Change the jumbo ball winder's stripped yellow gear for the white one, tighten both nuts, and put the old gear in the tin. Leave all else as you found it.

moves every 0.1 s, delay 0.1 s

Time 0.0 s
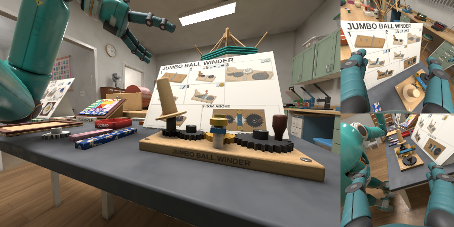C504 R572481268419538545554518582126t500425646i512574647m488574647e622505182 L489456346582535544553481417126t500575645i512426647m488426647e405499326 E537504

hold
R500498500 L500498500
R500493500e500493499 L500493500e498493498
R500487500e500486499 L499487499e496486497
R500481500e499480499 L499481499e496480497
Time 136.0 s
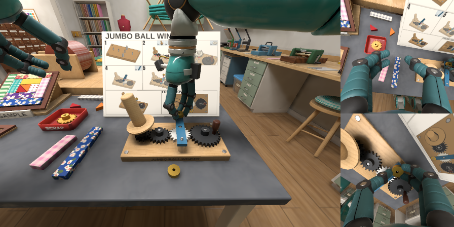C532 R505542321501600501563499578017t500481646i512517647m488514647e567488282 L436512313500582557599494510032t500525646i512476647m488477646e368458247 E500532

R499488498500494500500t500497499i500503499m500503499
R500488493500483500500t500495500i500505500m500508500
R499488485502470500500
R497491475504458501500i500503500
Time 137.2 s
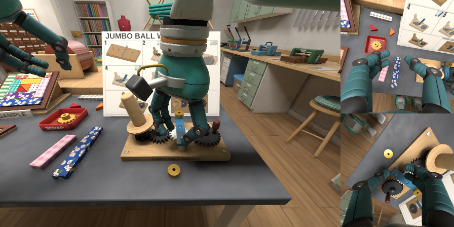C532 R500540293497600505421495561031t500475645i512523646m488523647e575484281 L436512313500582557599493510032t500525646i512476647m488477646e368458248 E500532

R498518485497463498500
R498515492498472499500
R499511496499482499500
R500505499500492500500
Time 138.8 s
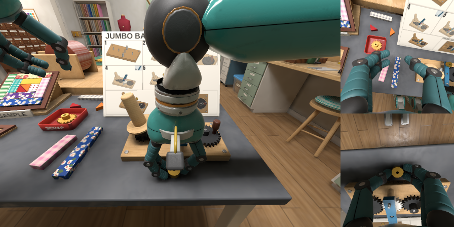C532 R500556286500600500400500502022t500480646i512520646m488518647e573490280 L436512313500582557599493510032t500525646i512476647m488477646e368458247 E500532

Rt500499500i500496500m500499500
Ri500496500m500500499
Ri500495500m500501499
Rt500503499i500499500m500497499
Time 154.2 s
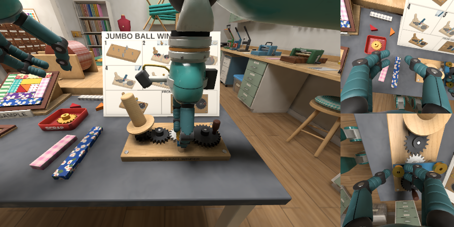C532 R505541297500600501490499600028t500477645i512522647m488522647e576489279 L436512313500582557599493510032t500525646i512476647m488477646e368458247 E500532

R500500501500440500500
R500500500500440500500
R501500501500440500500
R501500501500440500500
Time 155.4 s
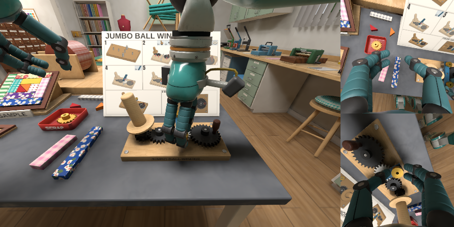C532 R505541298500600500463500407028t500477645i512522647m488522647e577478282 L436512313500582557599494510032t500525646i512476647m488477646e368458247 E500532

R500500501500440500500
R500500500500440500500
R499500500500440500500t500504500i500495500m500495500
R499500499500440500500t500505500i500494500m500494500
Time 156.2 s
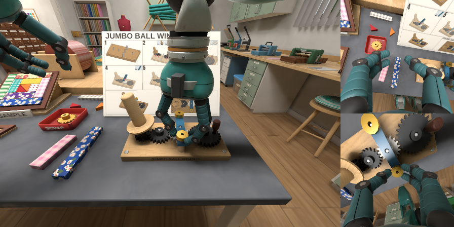C532 R505541298501600500592499460020t500479646i512516647m488515647e576473283 L436512313500582557599493510032t500525646i512476647m488477646e368458247 E500532

Rt500509497i500496498m500497498
R499500500500504501500t500513496i500494497m500495497
R500500500500525500500t500513495i500492496m500493497e501499500
R501500500500547500500t500512496m500492497
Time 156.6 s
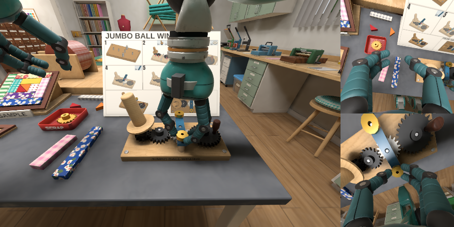C532 R504541298500600500589500455017t500481645i512515647m488515646e576474283 L436512313500582557599493510032t500525646i512476647m488477646e368458247 E500532

R501500501500558500500t500511496i500492497
R501499501500560500500m500493498
R501499500500560500500e501503499
R502500500500561500500
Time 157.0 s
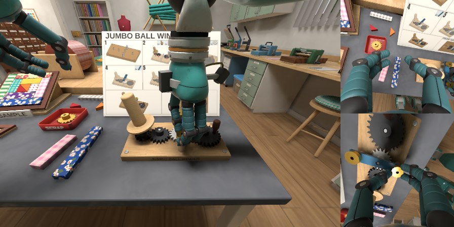C532 R504541298500600500526500403017t500481645i512515646m488514646e576475283 L436512313500582557599493510032t500525646i512476647m488477646e368458248 E500532

R502500500499561500500
R502499499499560499500
R502500499500560499500
R502500499500560500500e502504499
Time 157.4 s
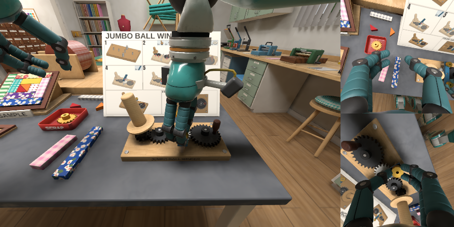C532 R505542298500600500441500419017t500481645i512515646m488515647e577478282 L436512313500582557599493510032t500525646i512476647m488477646e368458247 E500532

R502499498500560500500
R501499498499561500500
R501500498499560500500
R501500498499560499500
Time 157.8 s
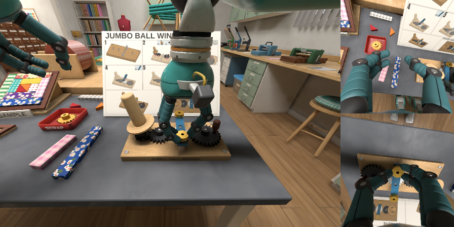C532 R505542298499600500400499495016t500482645i512515647m488515647e578480281 L436512313500582557599493510032t500525646i512476647m488477646e368458247 E500532

R500499498500560499500
R500500498500560500500i500491497m500491497e499506498
R500499498500560500500
R499499498499560500500
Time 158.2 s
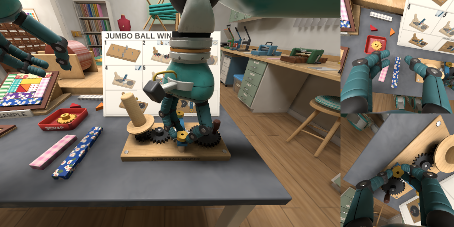C532 R505542298500600501433499574016t500482645i512516647m488515647e577484280 L436512313500582557599493510032t500525646i512476647m488477646e368458247 E500532

R499500498499561500500
R499499499500560500500
R499499499500560500500e498509498
R499499499500560500500
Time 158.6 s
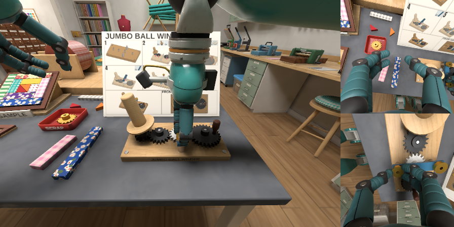C532 R505542298500600501516499599016t500482645i512516647m488515647e576489279 L436512312500582557599493510032t500525646i512476647m488477646e368458247 E500532

R499499500500560500500
R499499500500560500500t500507498i500493498m500493498
R499499500500561500500t500502499i500498499m500498499e496511497
R499499500499556500500t500499500i500501500m500501500
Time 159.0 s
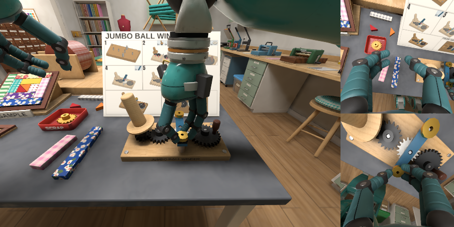C532 R505542298501600501587499550017t500482645i512516647m488515647e575493278 L436512313500582557599493510032t500525646i512476647m488477646e368458247 E500532

R499499500499536500500t500498500i500502500m500502500
R500499500500514500500t500497500i500503500m500503500
Rt500496500i500504500m500504500
Rt500499500
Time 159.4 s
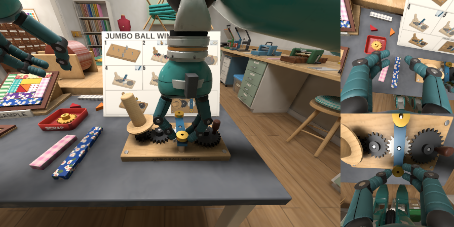C532 R504542298500600500600500509023t500479645i512519647m488518647e574496277 L436512313500582557599493510032t500525646i512476647m488477646e368458247 E500532

Rm500502500
R500500500500495500500t500500499i500502500m500502500
R500500500500475500500t500499500
R500500499500453500500i500500499
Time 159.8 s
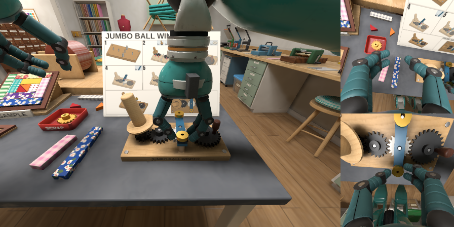C532 R504542298500600500599500516027t500478645i512522647m488521647e574496277 L436512313500582557599493510032t500525646i512476647m488477646e368458247 E500532

R500500499501443500500
R501500499500440500500
R501500500500440500500e504485504
R501500500500440500500
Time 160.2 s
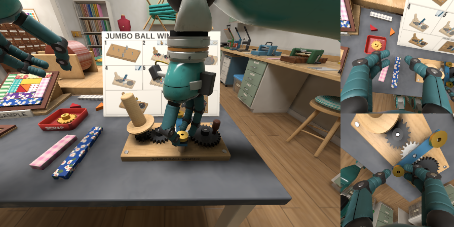C532 R505542298501600501554499584028t500477645i512522646m488522647e575492279 L436512313500582557599493510032t500525646i512476647m488477646e368458247 E500532

R500500500500439501500
R501500500500439501500
R501500500500440500500
R501500500500440500500
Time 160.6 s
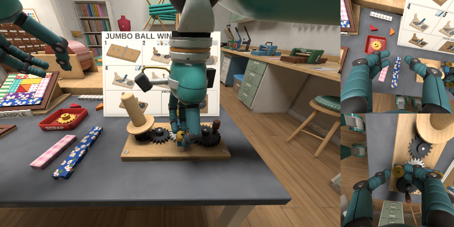C532 R505542298500600501469499595028t500477645i512522646m488522647e577487280 L436512313500582557599493510032t500525646i512476647m488477646e368458247 E500532

R501500500500440500500
R500499501500440500500
R500500501500439500500
R500500501500439500500e500489502
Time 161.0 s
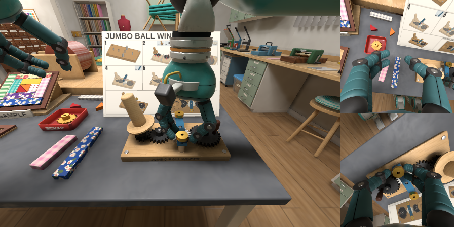C532 R505542298500600500406500535028t500477645i512522646m488522647e577483281 L436512313500582557599493510032t500525646i512476647m488477646e368458247 E500532

R501500501500440500500
R500500501500440500500
R500501500500440500500
R499500500500440501500
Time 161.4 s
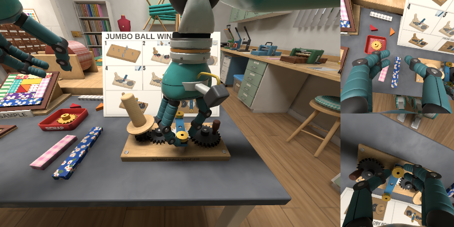C532 R505542298500600500414500449028t500477645i512522646m488522647e577479281 L436512313500582557599494510032t500525646i512476647m488477646e368458247 E500532

R499500500500440500500
R500500501500440500500
R499500501500440500500
R500500500500441500500
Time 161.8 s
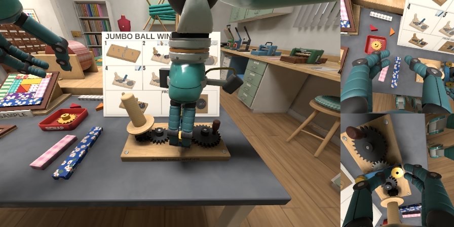C532 R505542298500600500485500401028t500477645i512522646m488522647e577477282 L436512313500582557599493510032t500525646i512476647m488477646e368458247 E500532

R499500499500440501500e499491502
R499500499500439501500t500504500i500497500m500494499
R500500500500439500500t500505500i500496500
R500499500500444500500i500496500m500494499
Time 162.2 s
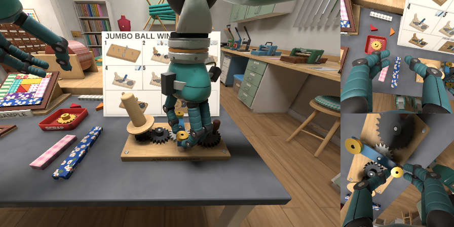C532 R504542298500600500568500426025t500479645i512520646m488520647e576474283 L436512313500582557599493510032t500525646i512476647m488477646e368458247 E500532

R500499499500465500500t500499500i500496500m500495500
R500500499500486500500i500496500m500501500
Ri500496500m500501500
Rt500504499i500499500m500498499
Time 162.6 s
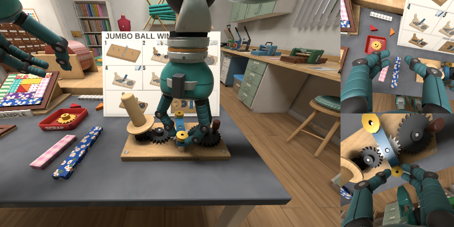C532 R504541298501600500592499461022t500478646i512516647m488517647e576473283 L436512313500582557599493510032t500525646i512476647m488477646e368458247 E500532

R500500500500505500500t500507498i500497499m500494499
R500500500500525500500m500495499
R500500500500547500500
R501500500500558500500t500506498i500496498m500496498
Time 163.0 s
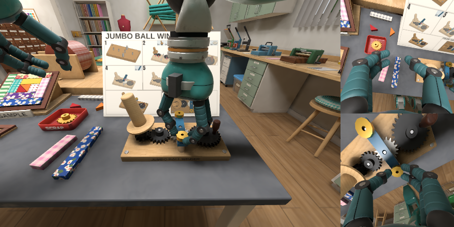C532 R504542298500600500580500440018t500480645i512516646m488515646e576473283 L436512313500582557599493510032t500525646i512476647m488477646e368458247 E500532

R501500501500560500500t500507497i500495498m500495498e501503499
R501500500500560500500t500509497i500495498
R501500500500560499500t500510497i500495498m500494498
R501500500500560499500t500510497i500494498m500493498
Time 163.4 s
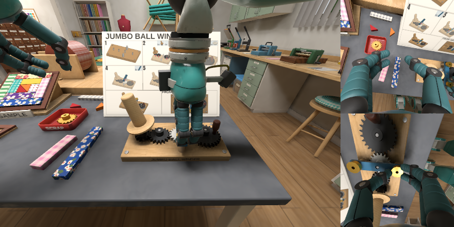C532 R505542298500600500504500400017t500480645i512515646m488514646e576475282 L436512313500582557599493510032t500525646i512476647m488477646e368458247 E500532

R501500500500561500500
R501500499500560500500e502504499
R502500499500561500500
R501500499499560500500
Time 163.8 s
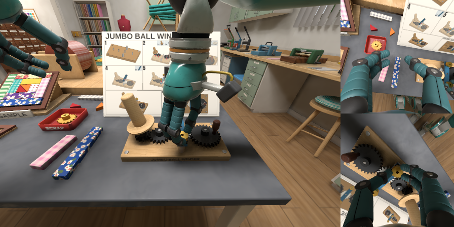C532 R505542298500600500425500434017t500481645i512515646m488515646e577478282 L436512313500582557599493510032t500525646i512476647m488477646e368458247 E500532

R501500498499560500500
R501500498500560500500
R500500498500560499500e500505499
R500500498499561500500i500493497m500491497
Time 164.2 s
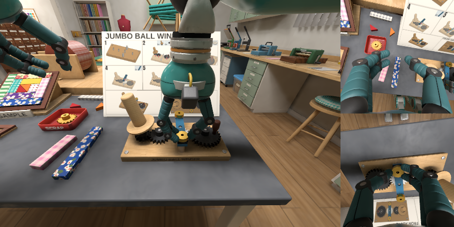C532 R505542298499600501401499517017t500482645i512516646m488515647e577482281 L436512313500582557599493510032t500525646i512476647m488477646e368458247 E500532

R500500498499561500500
R500500498499561500500
R499500498500560500500
R499499498500560500500e498508499
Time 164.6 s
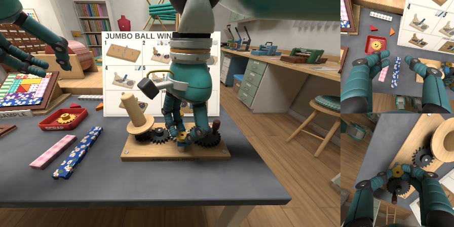C532 R505542298500600501452499588017t500482645i512516646m488515647e577485280 L436512313500582557599493510032t500525646i512476647m488477646e368458247 E500532

R499499499499560500500
R499500499499560500500
R499499499500560500500
R499499500500560500500e497509497
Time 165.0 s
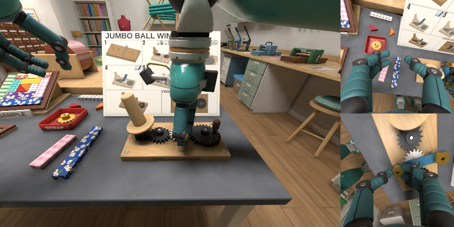C532 R505542298500600501537499593017t500482645i512516646m488515647e576489279 L436512313500582557599493510032t500525646i512476647m488477646e368458247 E500532

R499499500500561500500t500506498i500494498m500493497
R499499500500561500500t500502499i500498499m500498499
R499499500500557500500t500499500i500501500m500501500
R499499500500536500500t500498500i500502500m500502500
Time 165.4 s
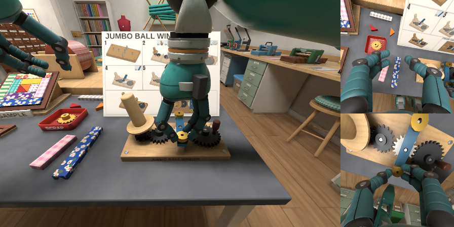C532 R505542298500600501596499529018t500481645i512516646m488516646e575494278 L436512313500582557599494510032t500525646i512476647m488477646e368458247 E500532

R499499500500513500500t500497500i500504500m500503500
Rt500497500m500503500
Rt500499500
R500500500500496500500i500501500
